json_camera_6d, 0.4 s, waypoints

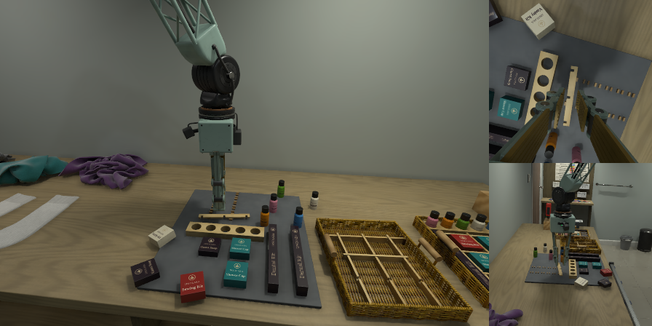R -72 105 698, -2 92 38, -3 -38 92, 26. Base. Camera 442, 2 -92 -39
{"arm": {"position": [-0.072, 0.105, 0.698], "rotation": [-0.999, -0.002, -0.038, -0.035, -0.384, 0.923], "gripper": 0.026}, "base": [0.000, 0.000, 0.000]}

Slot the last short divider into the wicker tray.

{"arm": {"position": [-0.076, 0.139, 0.714], "rotation": [-0.999, -0.005, -0.040, -0.035, -0.386, 0.922], "gripper": 0.026}, "base": [0.000, 0.000, 0.000]}
